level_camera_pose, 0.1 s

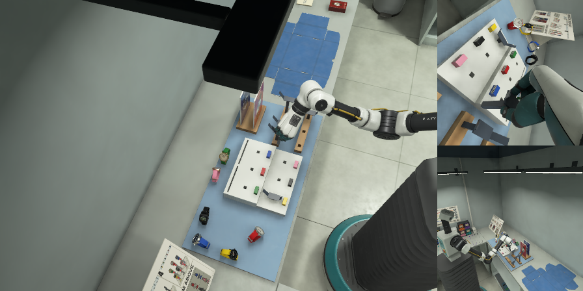R 166 1246 743, -38 91 18, -35 3 -94, 1, tips 15 34 124, 16 56 126, 7 45 63, -10 41 57, -21 41 51. Base. Camera 1397, -6 87 49, 100 7 0
R542812436462591518465503406001t500500500i500500500m500500500r500500500l500500500 B500500500

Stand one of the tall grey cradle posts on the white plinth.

R529810432460589523463507407000t501510496i502488496r500502499
